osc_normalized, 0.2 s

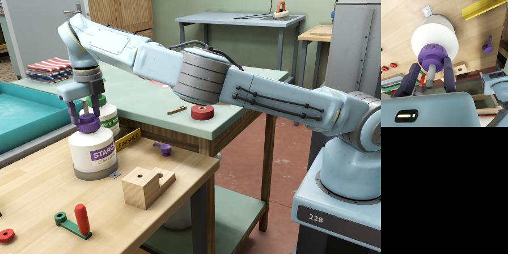R 337 -591 159, 0 1 -100, -98 18 0, 51. Base. Camera 844 51 475, -75 -51 -43, -55 84 -4

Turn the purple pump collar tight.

[0.005, -0.054, -0.001, 0.001, 0.000, 0.630, -0.41, 0.000, 0.000, 0.000]
